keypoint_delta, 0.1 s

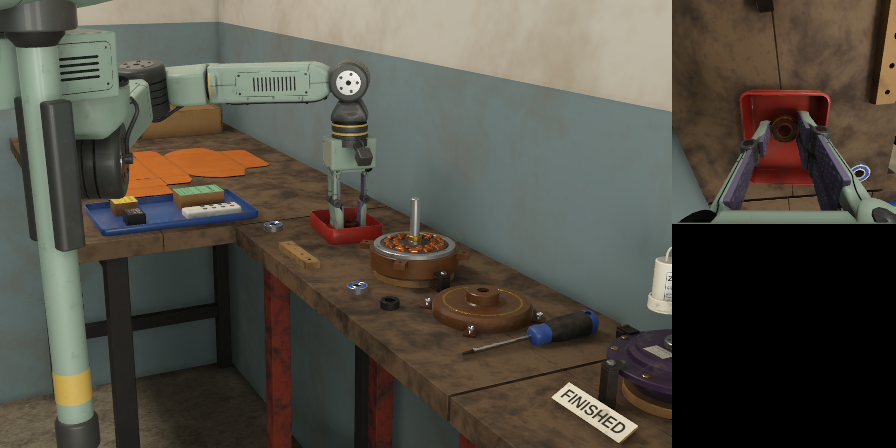R 24 447 1550, 0 100 0, -95 0 -32, 33. Base. Camera 1282, 0 28 96, 100 0 0

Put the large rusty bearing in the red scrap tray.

R500510500510499504491499497
